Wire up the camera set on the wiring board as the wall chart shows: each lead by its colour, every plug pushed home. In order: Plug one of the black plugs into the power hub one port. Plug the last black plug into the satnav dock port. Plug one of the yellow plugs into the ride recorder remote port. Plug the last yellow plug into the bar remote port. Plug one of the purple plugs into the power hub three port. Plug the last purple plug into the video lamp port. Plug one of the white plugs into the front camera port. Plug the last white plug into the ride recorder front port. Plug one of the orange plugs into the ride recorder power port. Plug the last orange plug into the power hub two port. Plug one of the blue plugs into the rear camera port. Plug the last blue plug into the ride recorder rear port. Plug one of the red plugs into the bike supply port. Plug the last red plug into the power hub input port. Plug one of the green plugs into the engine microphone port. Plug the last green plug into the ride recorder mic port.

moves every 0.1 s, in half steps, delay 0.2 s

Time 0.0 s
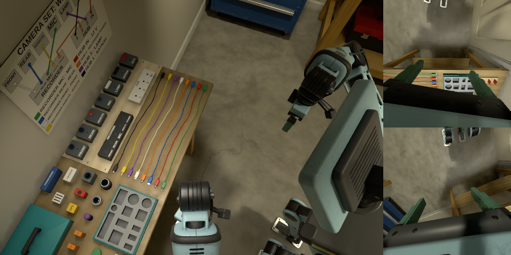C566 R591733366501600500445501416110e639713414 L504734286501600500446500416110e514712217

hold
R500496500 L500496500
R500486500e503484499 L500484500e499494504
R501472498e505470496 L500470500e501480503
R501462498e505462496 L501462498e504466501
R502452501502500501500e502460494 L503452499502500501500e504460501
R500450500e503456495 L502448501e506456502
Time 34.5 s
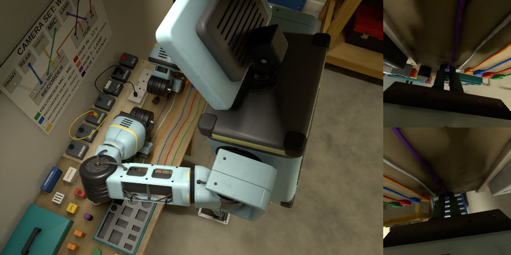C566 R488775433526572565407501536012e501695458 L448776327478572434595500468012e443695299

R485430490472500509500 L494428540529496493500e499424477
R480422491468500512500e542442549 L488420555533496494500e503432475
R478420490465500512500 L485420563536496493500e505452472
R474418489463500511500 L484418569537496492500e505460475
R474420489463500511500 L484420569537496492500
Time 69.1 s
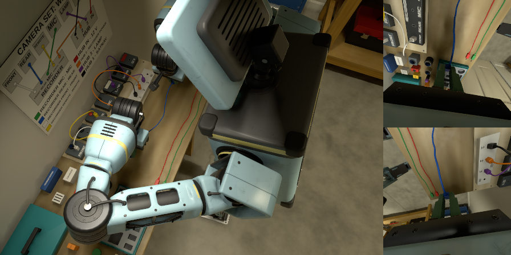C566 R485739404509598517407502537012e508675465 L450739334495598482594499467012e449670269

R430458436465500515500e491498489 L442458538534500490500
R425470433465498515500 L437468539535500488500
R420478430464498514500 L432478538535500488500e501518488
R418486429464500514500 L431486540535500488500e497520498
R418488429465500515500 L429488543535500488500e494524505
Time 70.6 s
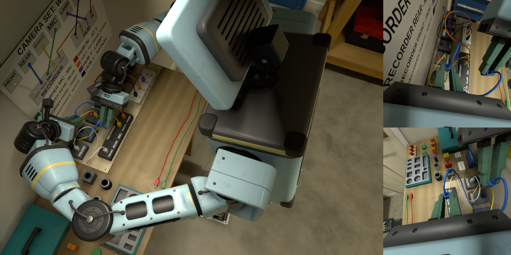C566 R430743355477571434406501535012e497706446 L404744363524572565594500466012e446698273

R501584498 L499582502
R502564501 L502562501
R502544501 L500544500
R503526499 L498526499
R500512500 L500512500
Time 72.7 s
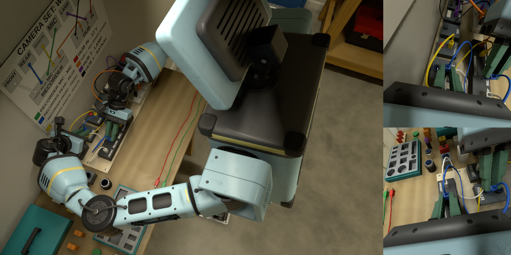C566 R429764355476570433406501535012e499718443 L404767363524571566594500466012e447709278

R500506500
R499510497
R499514497 L500504500
R498514499 L500508500
R500514500 L500512500
R500514500 L500514500
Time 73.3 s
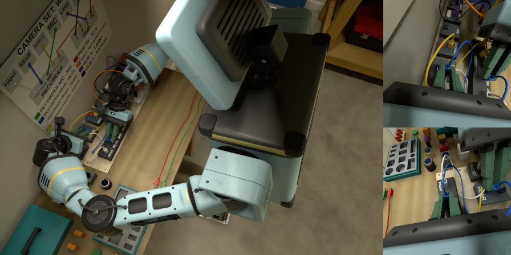C566 R429766354476570433406501535012e499719442 L404768363524571566594500466012e447709278

R500514500 L500514500
hold
hold
R500518500 L500516500
R500522500 L500522500
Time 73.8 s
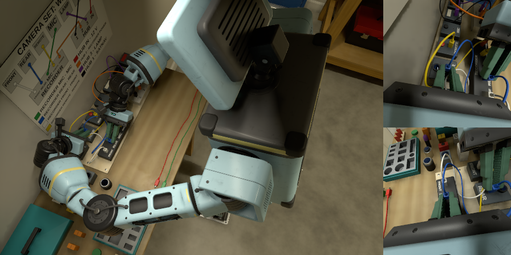C566 R429767354475570433406501535012e499720442 L404768363524570567594500466012e447710278

R500520500
L500516500
R500516500502500497500 L500516500497500501500
hold
hold
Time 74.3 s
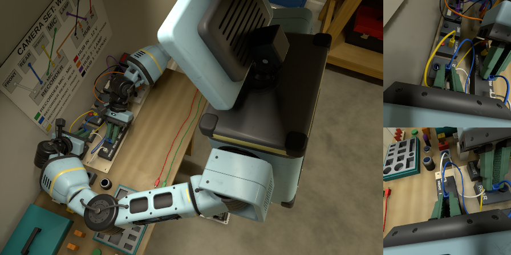C566 R429768355475569432406501535012e500721441 L404769363524570567594500466012e447711279

hold
hold
R500510500 L500510500
R500504500504500498515 L500504500497500501515
R500502500503500499509 L500504500497500501509
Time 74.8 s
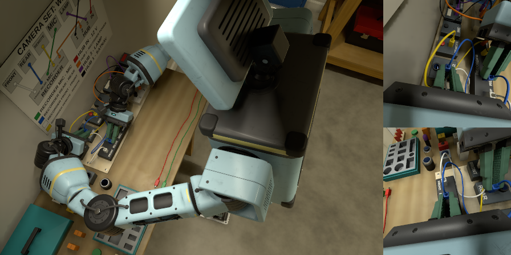C566 R429768355475569432406501535012e499721442 L404769363524570567594500466012e447711278

R499498497500500500500
hold
R499500502 L497500501
R503494507 L495496497
R505486513501500498500 L494488491499500502500
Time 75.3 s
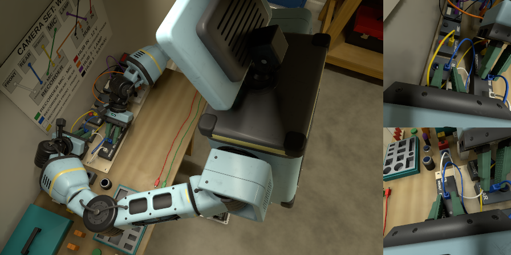C566 R429768354476570433406501535021e499720442 L404769363524571566594500466020e447710278

R508472523504500498500e500470522 L495476482496500502500
R513458526509500497500e496456527 L497466476492500504500
R516440526516500494500 L501452474487500505500
R522434525518500491496 L507444476481500506496
R526426525521502490500 L513432482477498508500
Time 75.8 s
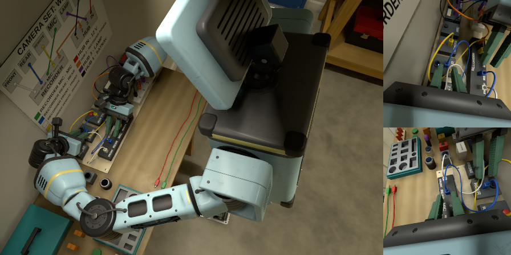C566 R432759360478575438406501535021e499711447 L403762358522575562594500466021e447704273

R534434528525502488500 L522432486475500507500
R545450534525500488500 L530440484474500506500e500436486
R556470539525500488500 L540454481473500508500
R566488548525502488500 L552474475474500509500
R572500555526502491500 L562488470474500509500
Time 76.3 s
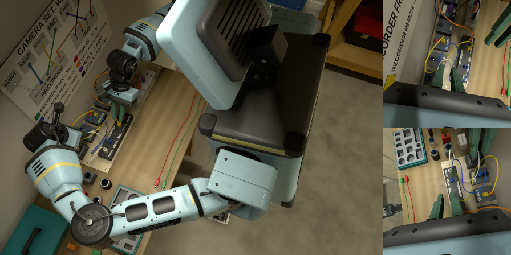C566 R441744368484588454407502536017e498697451 L408746354516588545594500467017e446691269

R575506557524500490500 L568500465473498508500
R576506555525500488500 L571504464474500509500
R575506557525500488500e521468526 L571506464475500507500
R576506555525500488500 L571506464474500506500
R576506555525502488500 L571506464473500508500
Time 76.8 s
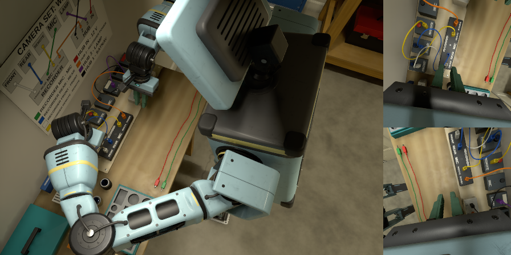C566 R463744384493597479407502538017e504686462 L428744344507598521594500467017e450681260

R575508557525502488500 L573508465474500509500e504476498
R575506557525500488500 L573506465474500509500
R576506555525500488500 L573506465473500508500
R574506554525502488500 L570510466474498506500
R574510554525502488500e515482513 L567514466475498507500
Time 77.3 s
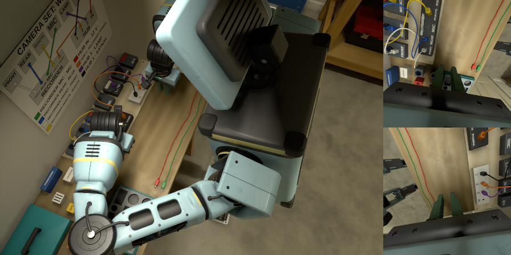C566 R484745399503600502408502539017e510680468 L448745335499600497595500467017e450675261

R571518552527500489500 L563526468474500509500
R568530550527500489500 L559536471473500508500e482498551
R561544545525502488500 L555546473473500508500
R555556543525502488500 L550552477475500507500
R550558537522502489500 L546554479478498507500
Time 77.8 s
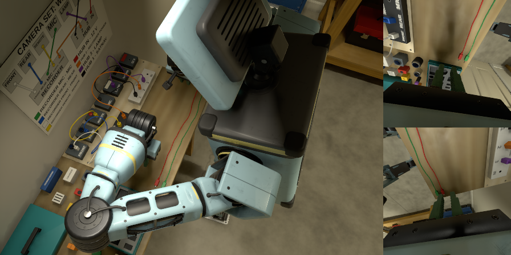C566 R502751413512596526409501541017e513679471 L465753326491596473595500468017e447675272

R543552530520500492500 L540546481481498506500
R531538522515500493500 L529534486485500504500
R520524514509500497500 L518522491491500503500
R508512506506500499500 L509510497494500501500
R503504502 L503504499
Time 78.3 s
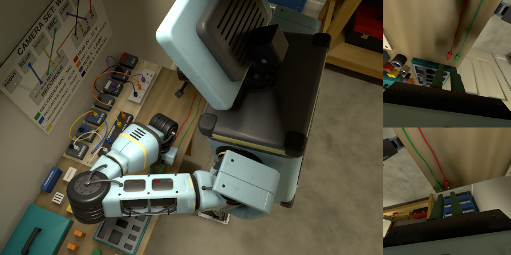C566 R512763420519589541409500541017e510687469 L474764322486589457595500469017e443683286

hold
hold
R501508503505500496500 L499506497494500501500
R501516506513500495500 L497514493487500505500
R503526509523498492500 L495526489477500508500
